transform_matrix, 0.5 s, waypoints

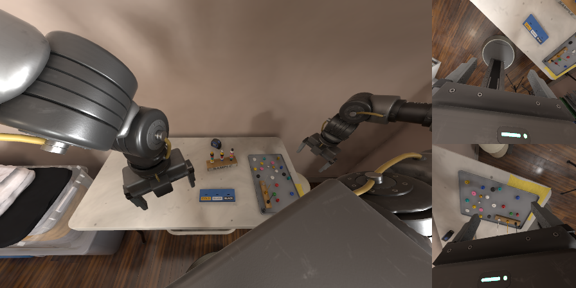R 274 -613 236, 6 1 -100, -100 -5 -6, 110. L 317 -10 430, 0 0 -100, 0 -100 0, 110. Base. Camera 120 -38 780, 60 -32 -73, -47 -88 0
right matrix: 0.046 -0.997 0.057 0.274 -0.999 -0.046 0.009 -0.613 -0.007 -0.057 -0.998 0.236; gripper: 0.110
left matrix: 1.000 0.001 0.000 0.317 0.001 -1.000 -0.001 -0.010 0.000 0.001 -1.000 0.430; gripper: 0.110
base: 0.000 0.000 0.000

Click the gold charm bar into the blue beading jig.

right matrix: 0.564 -0.826 0.003 0.286 -0.826 -0.564 0.004 -0.593 -0.002 -0.005 -1.000 0.197
left matrix: 1.000 0.000 0.000 0.317 0.000 -1.000 0.000 -0.010 0.000 0.000 -1.000 0.430
